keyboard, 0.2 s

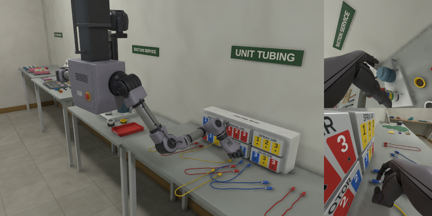R 433 689 1268, 36 88 31, 50 10 -86, 9, tips 15 30 108, 22 63 109, 5 44 74, -11 40 66, -27 38 59. L -362 431 1978, -18 94 30, -60 14 -79, 96, tips 15 12 123, 26 -105 124, 5 -106 125, -16 -106 122, -40 -102 103. Base. Camera 730, 0 31 95, 100 -1 0

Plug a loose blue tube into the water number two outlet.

R> d29 f4 s34 k2 q4 j2 x1
